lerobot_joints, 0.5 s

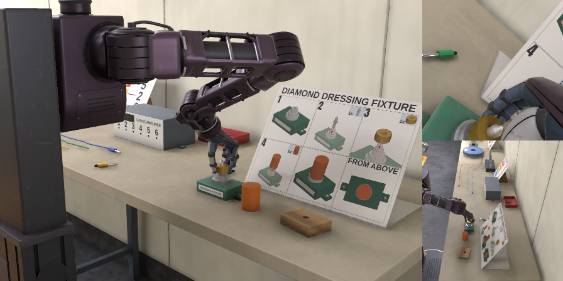R joints 91 29 -126 129 -147 80 -56, 415 -67 920, -1 1 -100, 99 -13 -1, 28, tips 11 19 104, 21 60 106, 5 60 105, -8 35 47, -18 34 43. Torso joints 731. Base. Camera -503 -943 1322, 69 68 -25, 71 -71 0
{"j1.pos": 91.0, "j2.pos": 29.0, "j3.pos": -125.7, "j4.pos": 128.6, "j5.pos": -147.0, "j6.pos": 80.1, "j7.pos": -55.9, "grip.pos": 35, "thumb_x.pos": 10.9, "thumb_y.pos": 19.1, "thumb_z.pos": 104.1, "index_x.pos": 20.6, "index_y.pos": 59.9, "index_z.pos": 105.5, "middle_x.pos": 4.5, "middle_y.pos": 60.4, "middle_z.pos": 105.1, "ring_x.pos": -8.3, "ring_y.pos": 34.8, "ring_z.pos": 47.3, "little_x.pos": -18.1, "little_y.pos": 34.2, "little_z.pos": 43.3, "t1.pos": 730.7, "forward.pos": 0.0, "left.pos": 0.0, "turn_left.pos": 0.0}

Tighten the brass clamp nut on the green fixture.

{"j1.pos": 101.7, "j2.pos": 4.8, "j3.pos": -134.8, "j4.pos": 109.4, "j5.pos": -98.4, "j6.pos": 81.8, "j7.pos": -6.3, "grip.pos": 17, "thumb_x.pos": 13.7, "thumb_y.pos": 35.2, "thumb_z.pos": 100.1, "index_x.pos": 18.7, "index_y.pos": 49.6, "index_z.pos": 103.1, "middle_x.pos": 4.6, "middle_y.pos": 51.9, "middle_z.pos": 102.5, "ring_x.pos": -8.4, "ring_y.pos": 35.0, "ring_z.pos": 47.1, "little_x.pos": -17.7, "little_y.pos": 34.1, "little_z.pos": 43.6, "t1.pos": 730.8, "forward.pos": -0.2, "left.pos": -0.1, "turn_left.pos": 0.0}
